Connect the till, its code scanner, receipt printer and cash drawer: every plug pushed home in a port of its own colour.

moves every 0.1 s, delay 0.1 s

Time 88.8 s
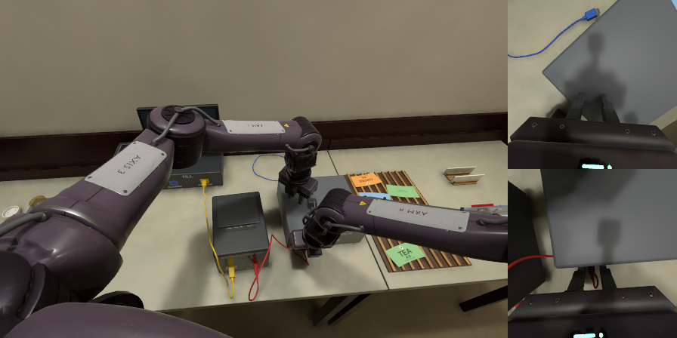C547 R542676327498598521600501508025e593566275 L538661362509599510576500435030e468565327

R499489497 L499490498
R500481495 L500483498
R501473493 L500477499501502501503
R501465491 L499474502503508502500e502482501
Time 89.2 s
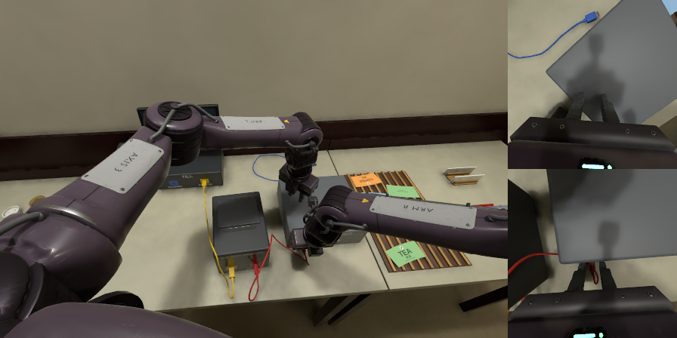C547 R542671326498598521600501508025e595562274 L539656362509599511576500435030e467563328

R502461489 L498473504505514504507
R508461488e513476492 L498473506508519505500
R516463487499499499500e515474488 L499473508510524505503
R525468485499499498500 L499473510510525504500
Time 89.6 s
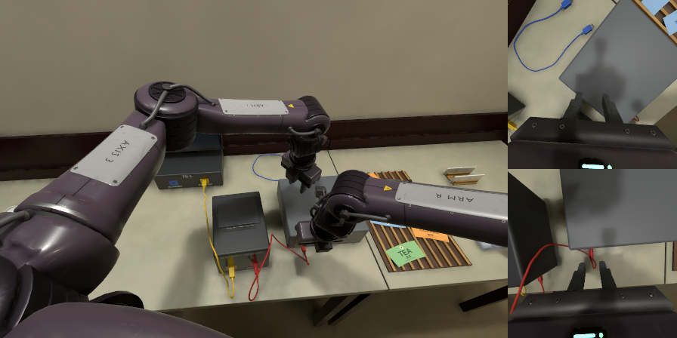C547 R544655322498598521600500508025e601552271 L538645365507598517562509422037e467554328

R532473484499498498500 L499474509510525504503
R536475484499498498500 L499473509510525503500
R538475483499498498500 L500474508510526501500
R538475483499498498500e522483468 L500473509511526500500
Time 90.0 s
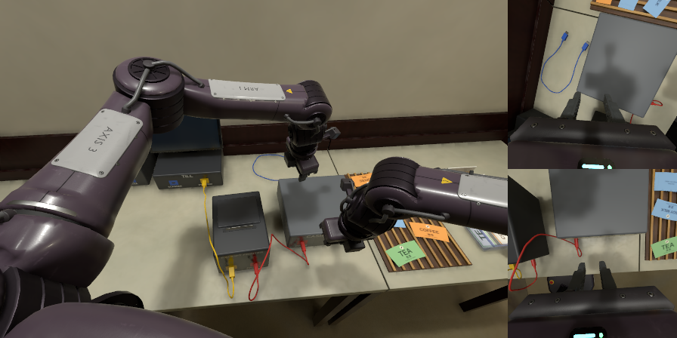C547 R557641315500598520599498511025e611543261 L538632369510595529526525407043e462545329

R537476483499498498500 L500473509511525499500
R537476483499499498500 L501474508510524498500e478486498
R537475483498499498500 L501476507509523497500e478487497
R537475483498498498500 L501481505507517498500e484494498
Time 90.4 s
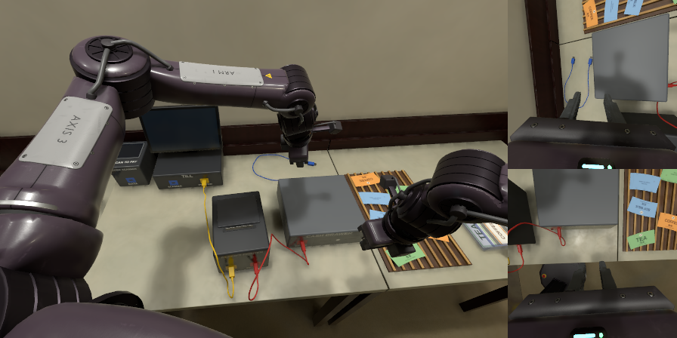C547 R572632309502598519599496514025e621537245 L538622373522590537494539408043e452538328

R537476483499498498500 L500489503504511499500e490499499
R538476484499498498500 L500494501502505499500
R538476484499498498500
R536476484499498498500e503491471
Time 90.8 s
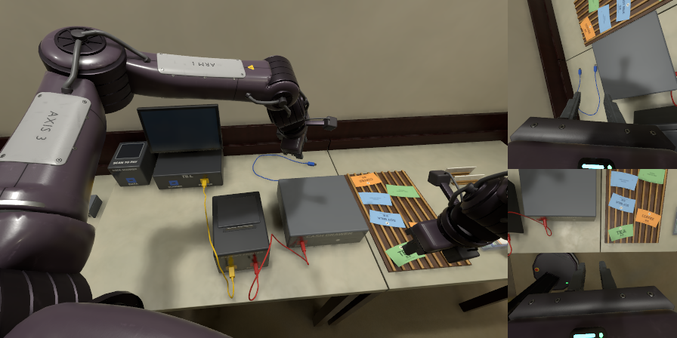C547 R591620301504598517598493517025e627534228 L539615376534586538474547416043e446537328

R533478485499499498500e501490475
R524483489500499498500e500496484
R514489492
R506494496499500499500
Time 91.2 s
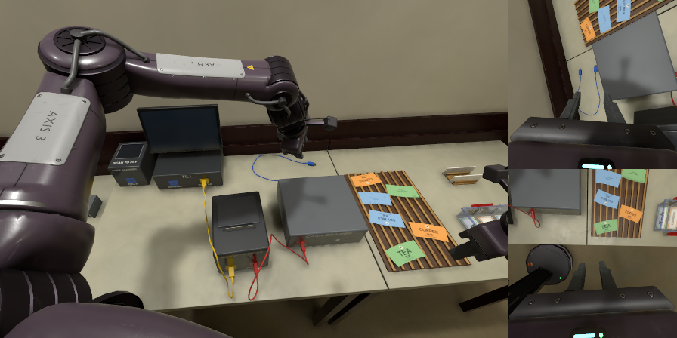C547 R605611295506598516598491519025e628532216 L539615376534586538475548416043e446537328

R501498499
L499500499
hold
hold
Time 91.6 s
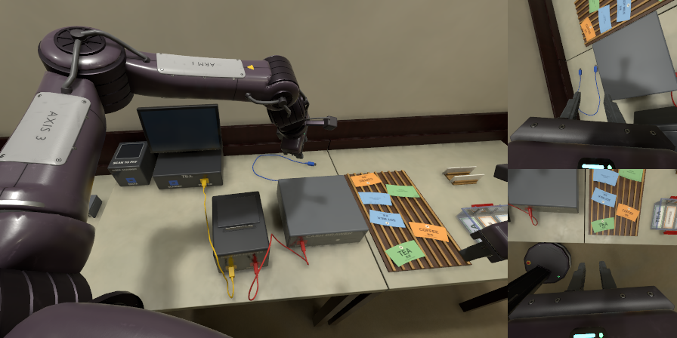C547 R608609294506599516598491520025e628532215 L539615376533586538475547416043e446537328

hold
R498499499 L498499499
R497499498
hold
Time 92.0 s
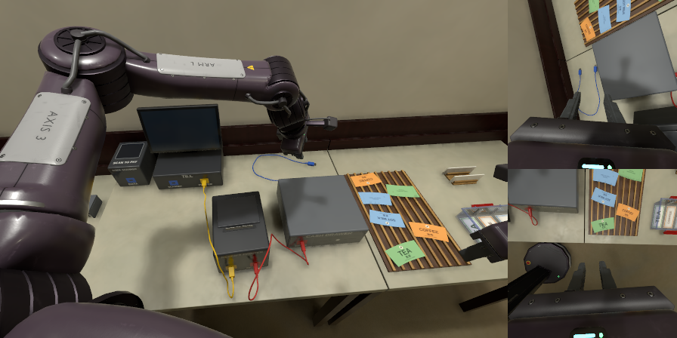C547 R607609294506599516598491520025e628532215 L539615376534586538475548416043e446537328

hold
hold
B503499500
B510497501
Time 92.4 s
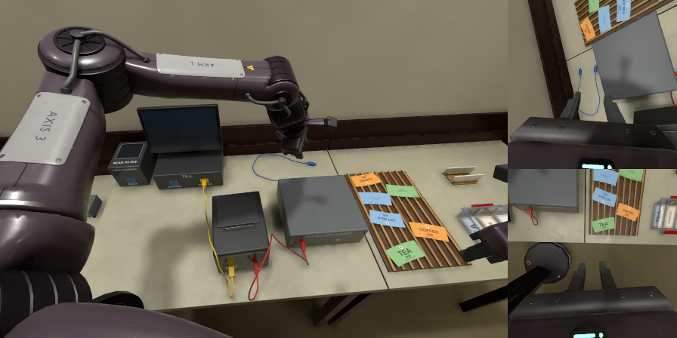C547 R607609294506599516598491520025e628532215 L539615376534586538475548416043e446537328

R499499500 L499500500 B519495503
B528492504
B535490504
B539489505
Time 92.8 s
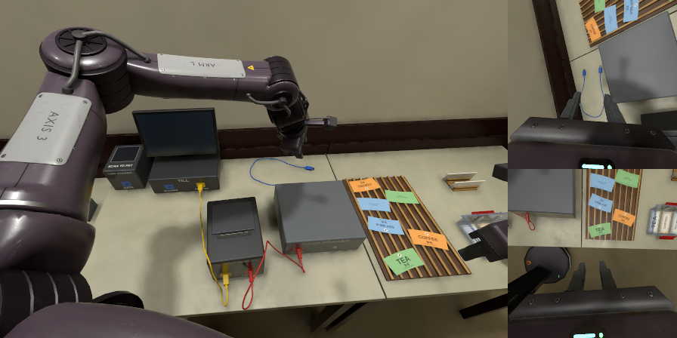C547 R608609295507599516598490519025e627532215 L539615377534586539475548416043e446537327

B541488505
B541488505
B539489505
B534491505
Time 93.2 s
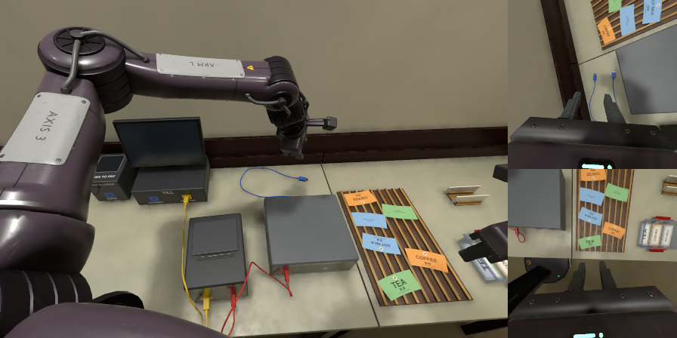C547 R607609294506599515598491520025e626532212 L538616376533586538475547416043e444537326

B528493504
B519495502
B510497501
hold
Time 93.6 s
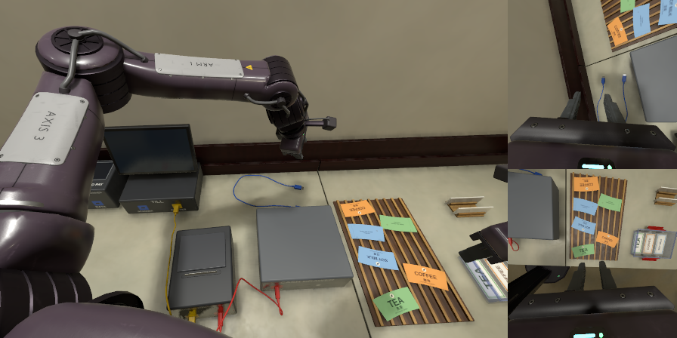C547 R606609293506599515598491520025e627532212 L538616375533586538475547416043e444536326

hold
hold
hold
hold
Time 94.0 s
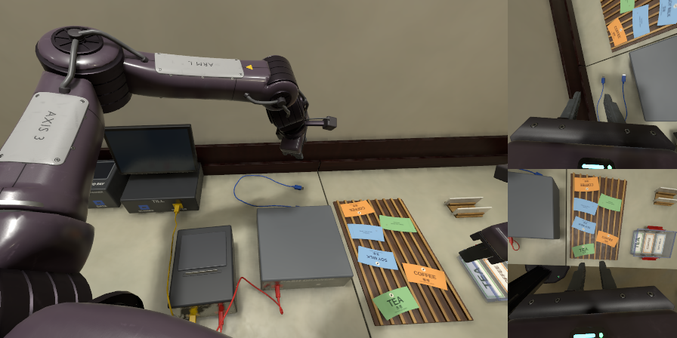C547 R607609294507599516598490519025e628532215 L538615376534586539475548416043e446536328

hold
hold
hold
hold
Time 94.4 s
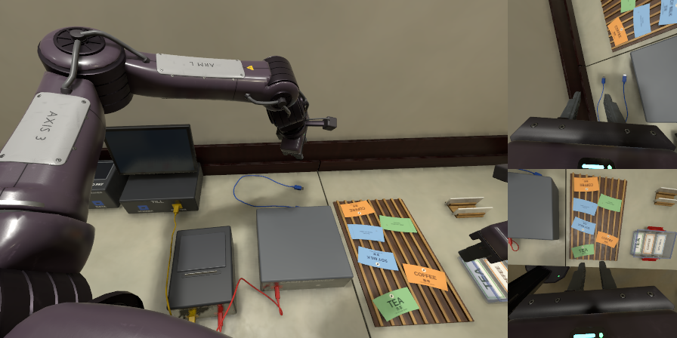C547 R607609294506599515598491520025e628532214 L538616376533586538475547416043e445537327

hold
R499502500 L499502500
R499508500e500507504 L499508500e503509501
R499515499e500515503 L499516499e503517501
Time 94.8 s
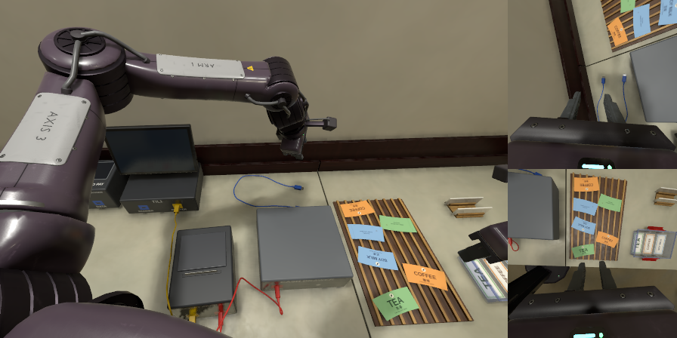C547 R607609294506599516598491520025e628532215 L539616376534586539475548416043e446537328

R499521499e500519503 L499522499e503522501
R499521499e500519503 L499521499e503521501
R499518499e500518503 L498518499e502519500
R499517499e499518503 L498517499e502519500
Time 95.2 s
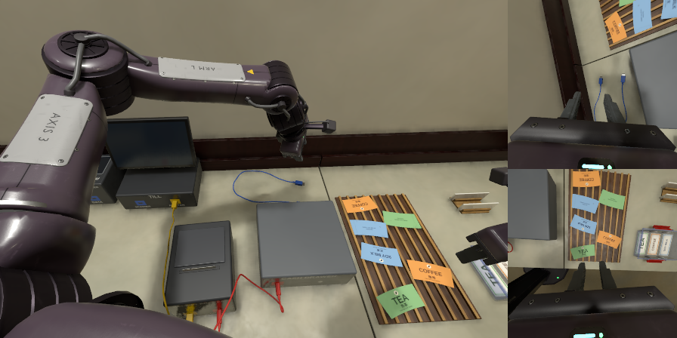C547 R607611294506599515598491520025e628532215 L538618376533586538475547416043e446537328

R499518499e499519503 L499518499e502521500
R499520499e500520503 L499519499e503523501
R499517499e500518503 L499517500e502520500
R499510499e499514503 L499510500e502515500
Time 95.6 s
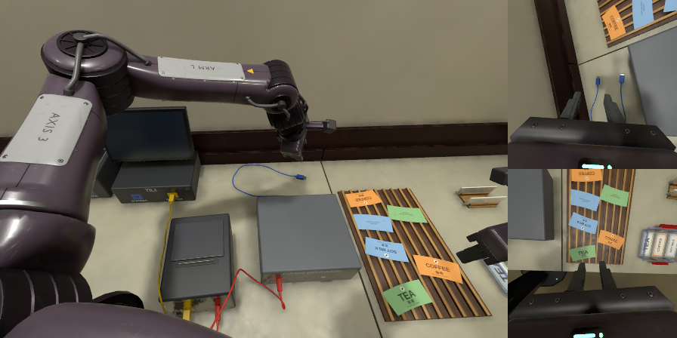C547 R607611294506599516598491520025e628533215 L539617376534586538475547416043e446538328

Re498505503 L499502499
hold
hold
hold
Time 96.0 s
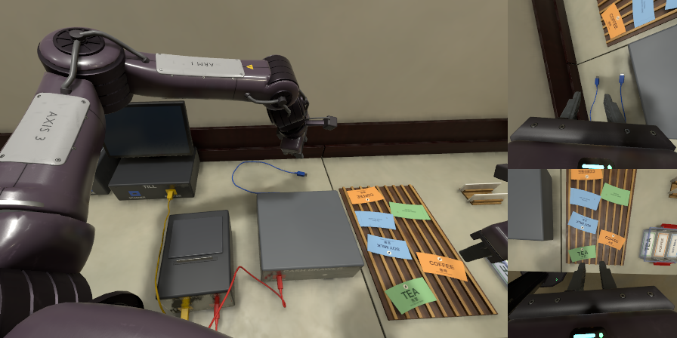C547 R607609294506599516598490520025e628532215 L539615376534586539475548416043e446537328

R499500500
L499503499499500500500
L499507498497500500500
L499514497494500499500
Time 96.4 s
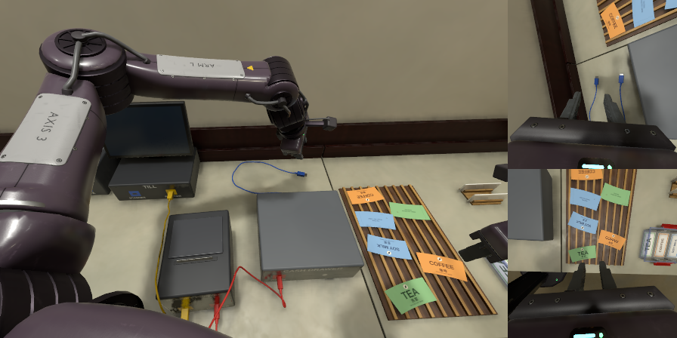C547 R607609294506599516598491520025e628532215 L538616376533587537475546415043e446537328

L500522496491500499500
L500528496488500499500
L500530495486501499500
L500528495485501499500e515516503
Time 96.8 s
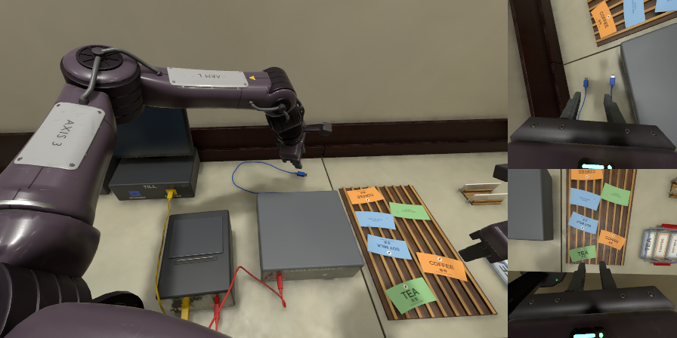C547 R607609294506599516598491520025e628532215 L539625375534590526475535410043e448542329

L500526495484500499500e518514502
L500526494485500499500
L499527494485500499500
L500526495485500499500
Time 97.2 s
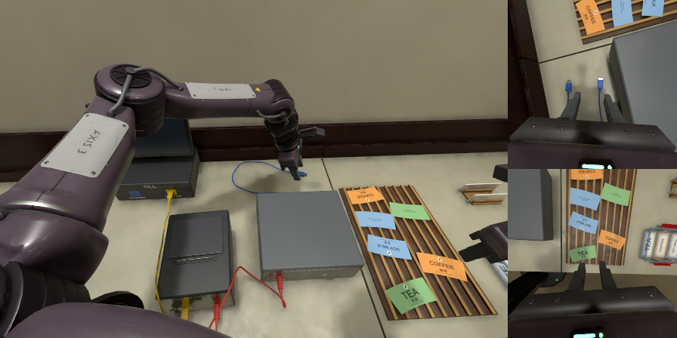C547 R607609294506599516598491520025e628532215 L539639372536593501475511404043e454549330

L500526496486500499500
L500522496489500499500
L499515496493500500500
L498508497496500500500
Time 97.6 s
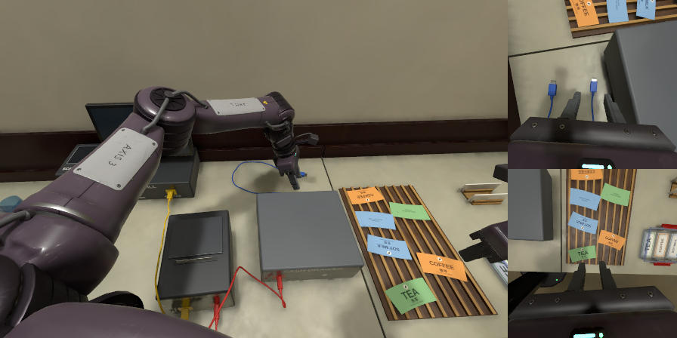C547 R607609294506599516598491520025e628532215 L540650371537591483475492404043e464558329

hold
hold
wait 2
L499499499
L500501498500500500494
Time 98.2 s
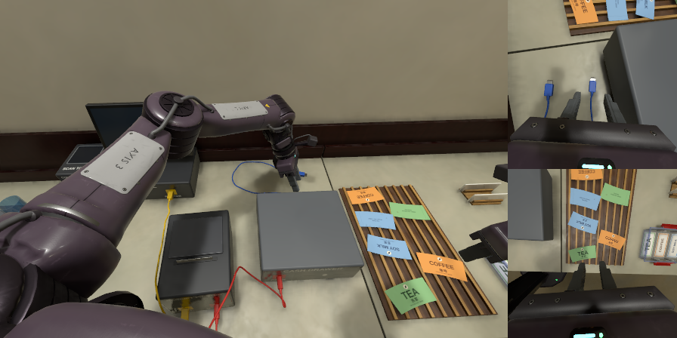C547 R607609294506599516598491520025e628532215 L540652371537591481475490404043e467560328

L501506497
L503512496500499500486
L506517494
L507518494
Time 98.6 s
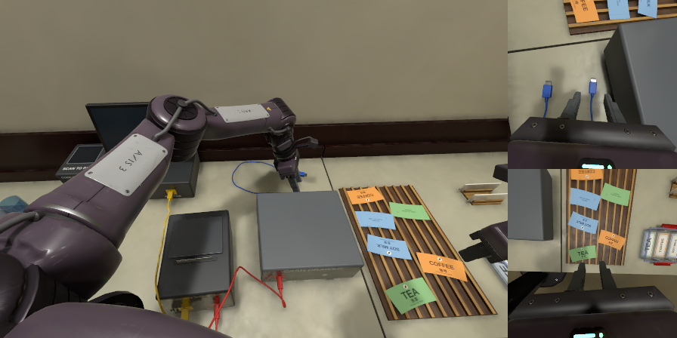C547 R607609294506599516598491520025e628532215 L541655370537591481475490404040e469562328

L505515496
L503510497
L501506497
L500502497
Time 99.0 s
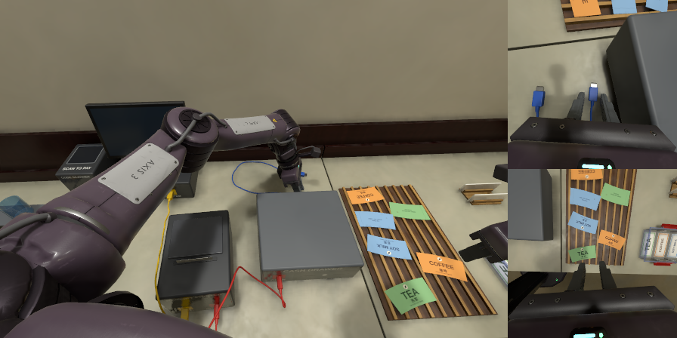C547 R607609294506599516598491520025e628532215 L544662369537591481476489404029e473566326

L498500498
hold
hold
L499499499500500500471
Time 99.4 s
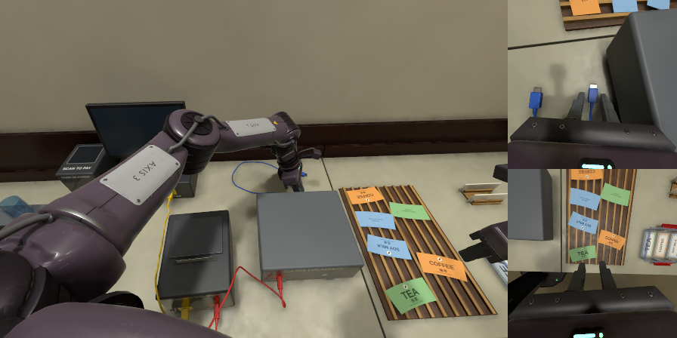C547 R607609294506599516598491520025e628532215 L544663368537591481476490404029e473567326

hold
L498499498
hold
hold
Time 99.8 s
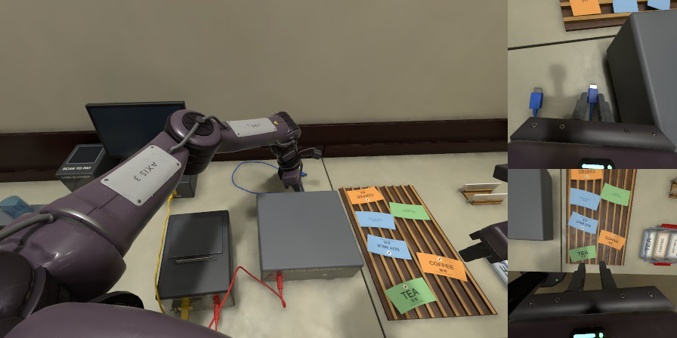C547 R607609294506599516598491520025e628532215 L544662369537591481476490404016e474567326

hold
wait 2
L498496499
L498490499
L499479499
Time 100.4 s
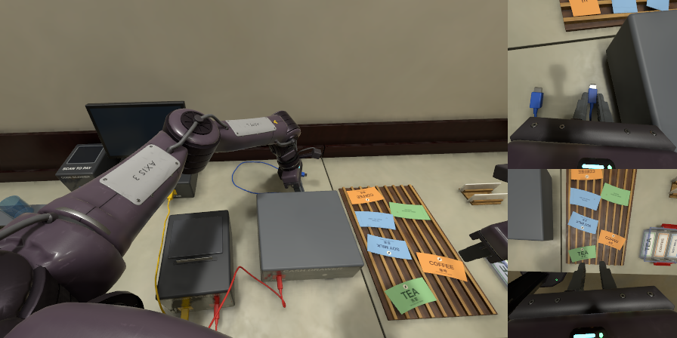C547 R607609294506599516598491520025e628532215 L544661369537591481476490404015e473567326

L498470498500499499500
L496464498501495499500
L493461499502491500500e473479506
L484465501503486500500e463480505
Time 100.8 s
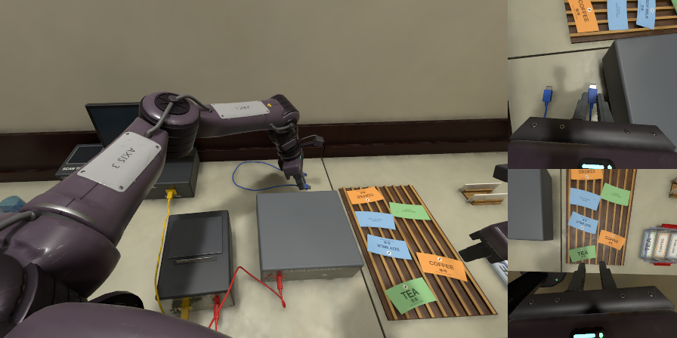C547 R607609294506599516598491520025e627532215 L543648369538591484481491402015e466560329

L474471503505481499500e451488504
Re500501504 L465475504507479499500
L458478504507479499500
Re500502502 L455479503507479498500e446495489
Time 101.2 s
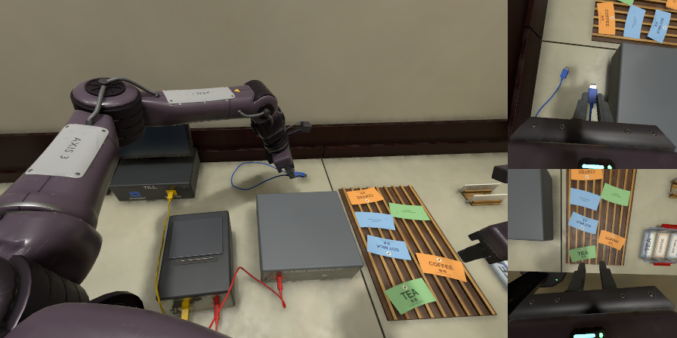C547 R607609294506599515598491520025e628532215 L531636370541591504510500401015e444554330

L455478503507479498500e450492485
L455480502506478498500
L455479503506478498500
L454480503505478498500
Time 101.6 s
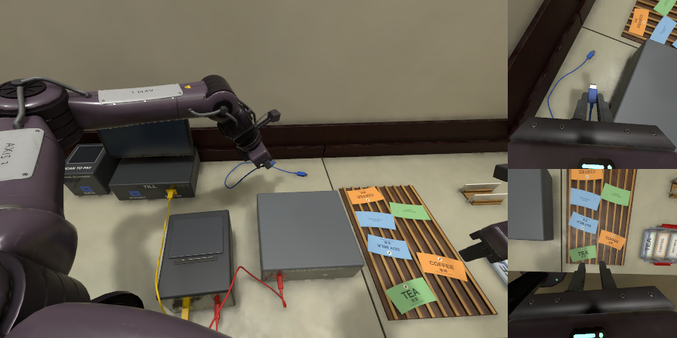C547 R607609294506599516598491520025e628532215 L511626372538588527543509410015e421551323

L455480503502479497500
L454480502499479497500
L454481500495478498500
L454480500493478499500
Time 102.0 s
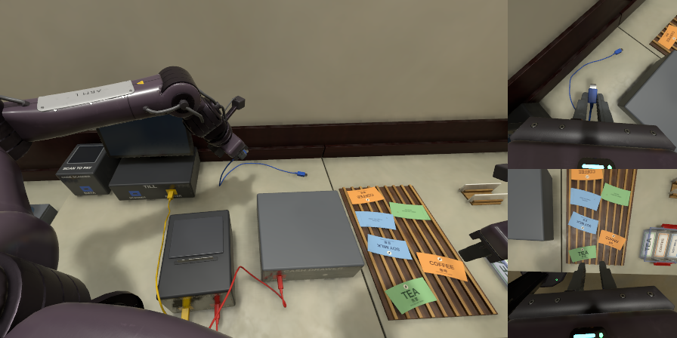C547 R607609294506599516598491520025e628532215 L493618374532586540567509427015e405551313

L454480499492478499500e488494488
L456482499493479500500e490493489
L460483499494481500500
L469487499496486500500
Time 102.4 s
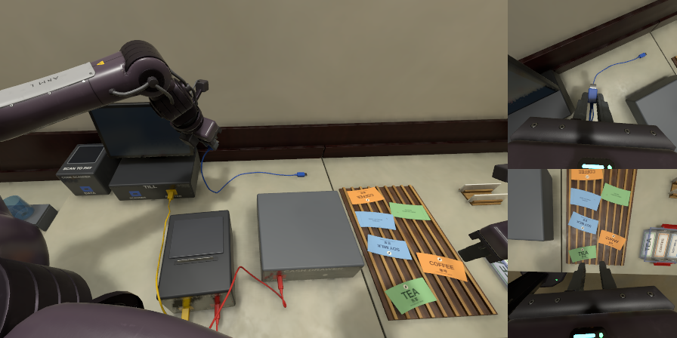C547 R607609294506599515598491520025e628532215 L471609374519590539590501456015e398549306

L480491500498491501500
L491496499499495501500
hold
hold
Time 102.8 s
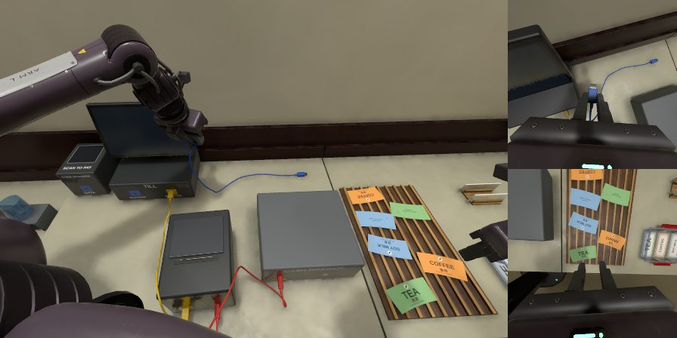C547 R607609294507599516598490520025e628532215 L463606374513591538595500468015e396549303

hold
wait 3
L501499499
hold
hold
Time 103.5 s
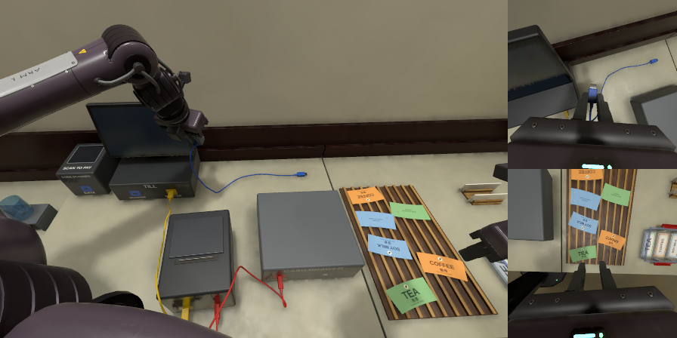C547 R607609294507599516598490520025e628532215 L464606374513591538595500467015e396549304

L500499499
hold
B498502501
B492508506
B482516512
